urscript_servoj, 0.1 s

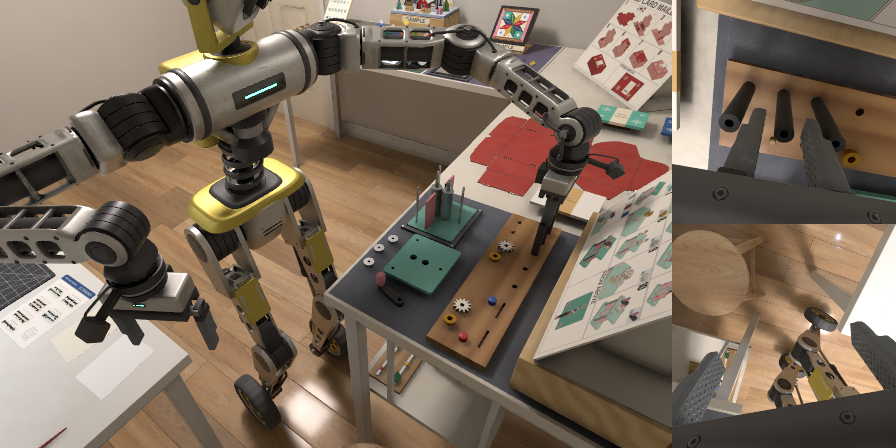R joints 135 92 -134 130 -91 92 -90, 300 -358 196, 0 0 -100, -79 -62 0, 110. L joints 87 44 -106 56 -81 73 -161, 554 375 99, 0 0 -100, 12 -99 0, 32. Torso joints 451. Base. Camera 763 -420 715, -57 50 -65, 71 70 -8
servoj([2.3507, 1.6110, -2.3339, 2.2678, -1.5816, 1.6015, -1.5681]) # right
rq_move(0) # right
servoj([1.5183, 0.7600, -1.8583, 0.9828, -1.4161, 1.2771, -2.8144]) # left
rq_move(181) # left
set_torso([0.451])
set_base([0.000, 0.000, 0.0000])

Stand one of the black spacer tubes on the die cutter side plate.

servoj([1.5034, 0.7544, -1.8579, 0.9733, -1.4177, 1.2637, -2.8185]) # left
set_base([0.000, 0.000, 0.0001])
